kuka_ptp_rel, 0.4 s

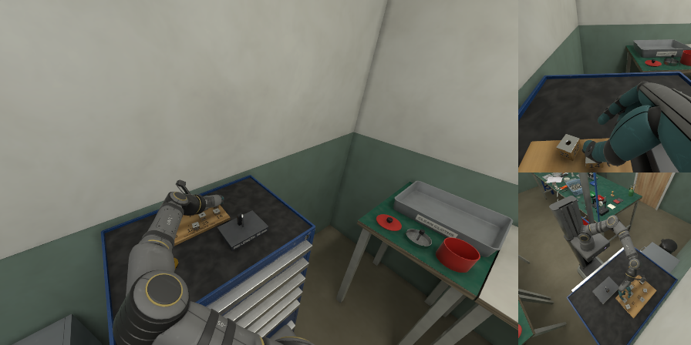R joints -48 60 -71 82 3 46 131, 617 -107 85, 65 -27 -71, -39 -92 0, 15, tips 13 20 104, 14 58 105, 5 36 61. Torso joints 572. Base. Camera 13 107 606, 69 -49 -53, -58 -82 0

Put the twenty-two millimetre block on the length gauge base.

PTP_REL {A1 4.40, A2 2.99, A3 2.04, A4 -5.14, A5 1.04, A6 0.54, A7 0.43}
GRIP(22.4)
SET_thumb({thumb_x -0.6, thumb_y 0.8, thumb_z 0.4})
SET_index({index_x -0.5, index_y -0.6, index_z 0.3})
